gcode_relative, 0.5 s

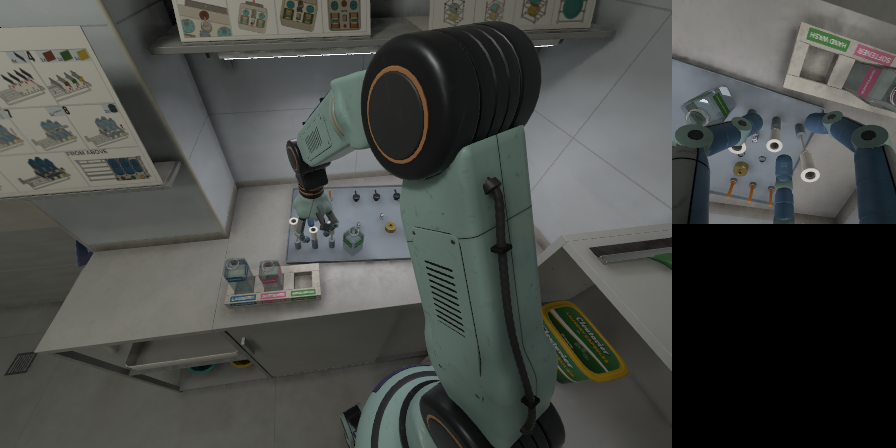R 478 74 1011, 0 2 -100, 50 87 1, 47, tips 0 -32 146, 27 16 146, -27 16 146. Base. Camera 41 182 1561, 61 -24 -76, -37 -93 0

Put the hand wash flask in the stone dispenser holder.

G91 G1 X19.8 Y-118.4 Z-35.7 A-0.1 B0.5 C-20.0 S47.4
